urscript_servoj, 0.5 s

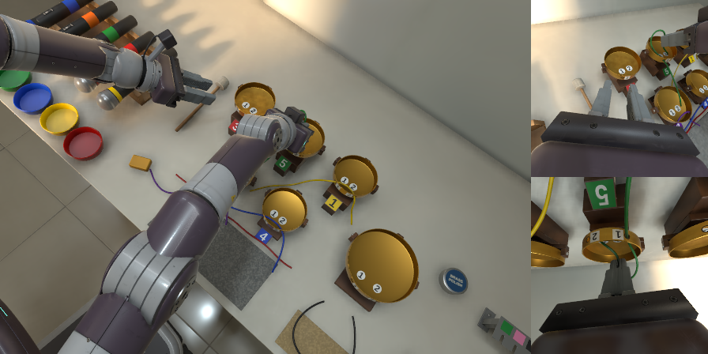R joints -17 82 -10 37 -20 27 20, 784 -9 113, 71 5 -70, -15 99 -8, 3. L joints 12 41 25 73 100 34 52, 678 191 130, 71 -41 -57, -50 -87 1, 30. Torso joints 665. Camera 401 -199 749, 34 22 -91, 71 -69 10
servoj([-0.2913, 1.4339, -0.1746, 0.6396, -0.3502, 0.4790, 0.3523]) # right
rq_move(248) # right
servoj([0.2029, 0.7139, 0.4412, 1.2721, 1.7380, 0.5898, 0.9072]) # left
rq_move(174) # left
set_torso([0.665])

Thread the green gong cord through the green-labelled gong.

servoj([-0.2905, 1.3783, -0.1553, 0.7122, -0.3747, 0.4453, 0.3795]) # right
rq_move(255) # right
